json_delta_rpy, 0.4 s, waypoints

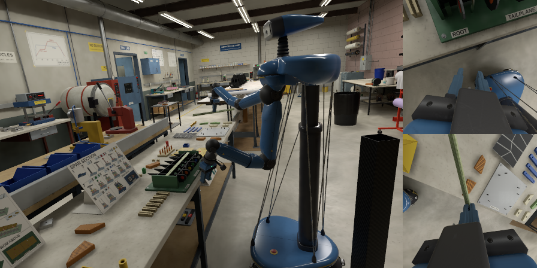R 656 -586 1084, 19 -18 -96, 68 -68 26, 2. L 434 342 850, 32 -15 -93, -39 -92 1, 32. Base. Camera -33 1493 1434, 36 -90 -25, -93 -35 -9

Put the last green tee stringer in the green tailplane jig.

{"right": {"position": {"x": 19.9, "y": 124.5, "z": -17.7}, "rotation": {"roll": -14.8, "pitch": -18.7, "yaw": 7.7}, "grip": 0.00}, "left": {"position": {"x": 84.2, "y": -56.7, "z": 96.4}, "rotation": {"roll": -9.4, "pitch": -3.3, "yaw": 16.0}}}
